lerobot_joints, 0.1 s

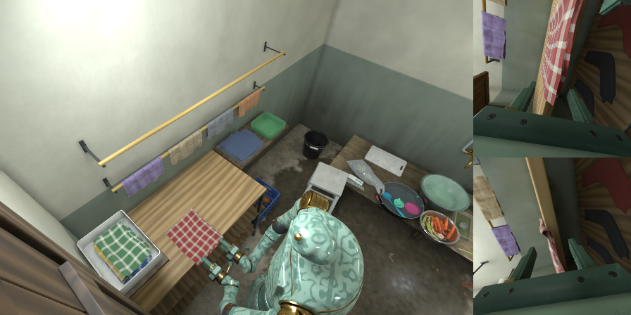R joints 21 6 -79 58 -31 -100 64, 434 -122 801, 92 -36 -15, -14 6 -99, 63. L joints 47 5 -125 53 -31 -75 77, 487 9 801, 92 -37 -15, -15 4 -99, 63. Torso joints 429. Base. Camera 219 410 2275, 18 -62 -76, -94 -33 4
{"right_j1.pos": 20.7, "right_j2.pos": 6.5, "right_j3.pos": -78.6, "right_j4.pos": 57.8, "right_j5.pos": -31.5, "right_j6.pos": -99.9, "right_j7.pos": 63.8, "right_grip.pos": 58, "left_j1.pos": 46.5, "left_j2.pos": 4.6, "left_j3.pos": -125.2, "left_j4.pos": 53.2, "left_j5.pos": -31.0, "left_j6.pos": -75.1, "left_j7.pos": 76.8, "left_grip.pos": 57, "t1.pos": 429.2, "forward.pos": 0.0, "left.pos": 0.0, "turn_left.pos": 0.0}

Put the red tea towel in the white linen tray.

{"right_j1.pos": 21.2, "right_j2.pos": 6.6, "right_j3.pos": -78.6, "right_j4.pos": 57.6, "right_j5.pos": -31.4, "right_j6.pos": -99.3, "right_j7.pos": 63.5, "right_grip.pos": 58, "left_j1.pos": 46.5, "left_j2.pos": 3.8, "left_j3.pos": -125.3, "left_j4.pos": 51.4, "left_j5.pos": -31.3, "left_j6.pos": -74.1, "left_j7.pos": 77.2, "left_grip.pos": 57, "t1.pos": 429.2, "forward.pos": 0.0, "left.pos": 0.0, "turn_left.pos": 0.0}
